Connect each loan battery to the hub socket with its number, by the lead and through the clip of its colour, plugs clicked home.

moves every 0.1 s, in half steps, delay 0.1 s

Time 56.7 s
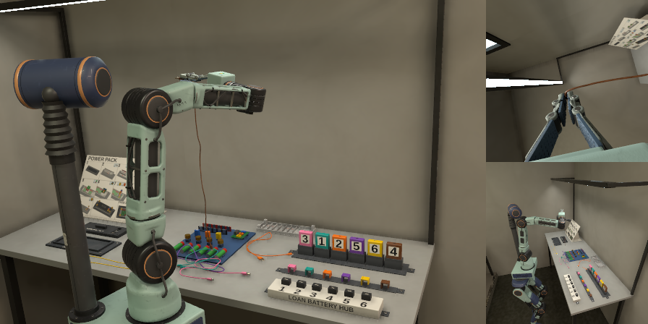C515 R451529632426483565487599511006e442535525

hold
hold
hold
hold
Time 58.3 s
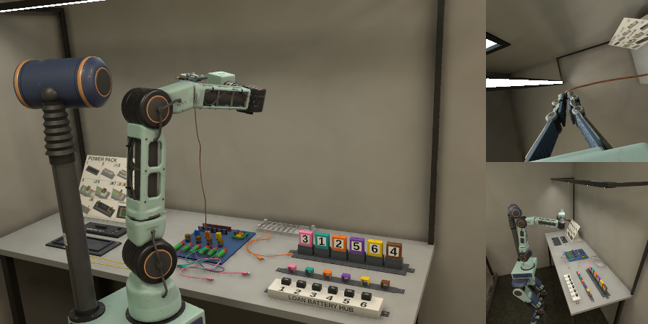C515 R451529632426483565487599511006e442535525

hold
hold
hold
hold
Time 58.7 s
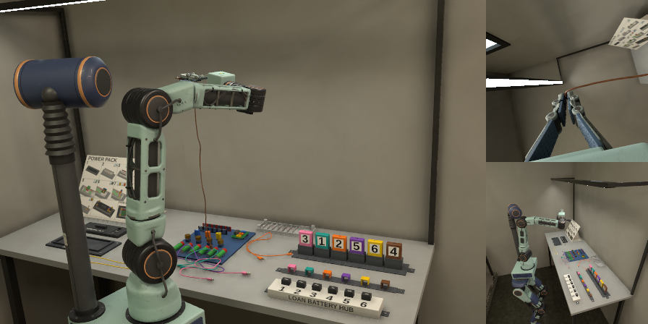C515 R451529632426483565487599511006e442535525

hold
hold
hold
hold
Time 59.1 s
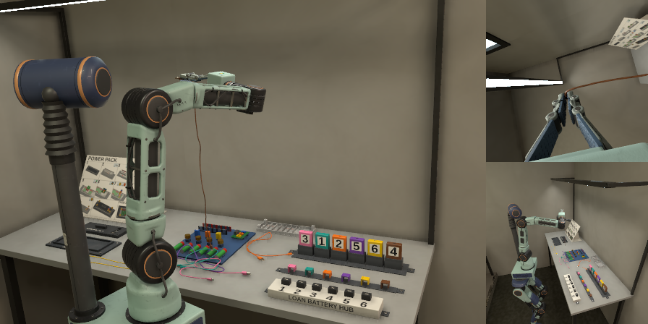C515 R451529632426483565487599511006e442535525

hold
hold
hold
hold
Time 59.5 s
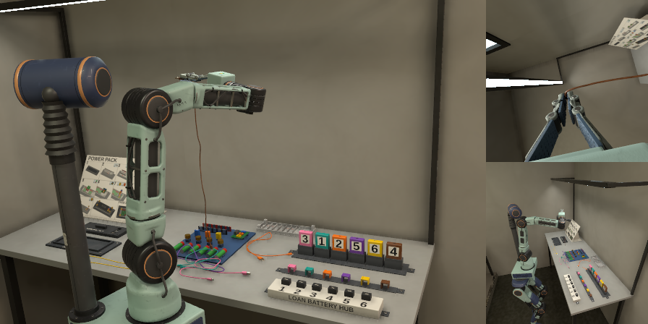C515 R451529632426483565487599511006e442535525

hold
hold
hold
hold
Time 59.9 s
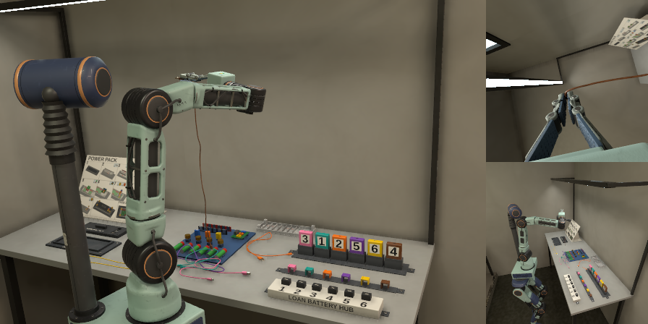C515 R451529632426483565487599511006e442535525

hold
hold
hold
hold
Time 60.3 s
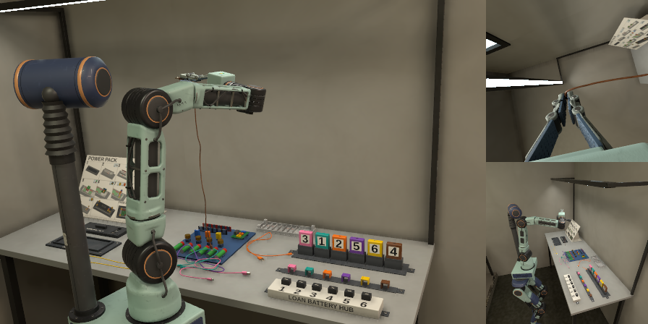C515 R451529632426483565487599511006e442535525

hold
hold
hold
hold
